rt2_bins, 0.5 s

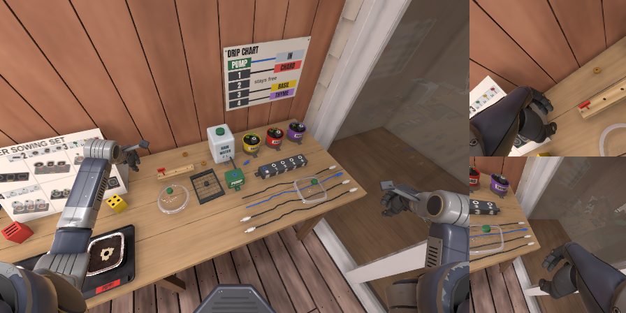R 363 -481 1014, 0 0 -100, 82 -57 0, 22, tips 15 29 124, 24 66 126, 7 65 125, -10 41 66, -22 39 59. L 570 399 972, 0 0 -100, -92 -39 0, 22, tips 15 -29 124, 23 -65 125, 6 -66 125, -10 -40 66, -21 -39 59. Base. Head 0 49. Camera 113 -5 1549, 66 0 -75, 0 -100 0

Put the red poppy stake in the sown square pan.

0 128 130 129 127 128 128 198 128 128 128 128 128 128 128 128 128 128 128 128 128 128 128 128 130 127 128 128 128 196 128 128 128 128 128 128 128 128 128 128 128 128 128 128 128 133 105 119 128 128
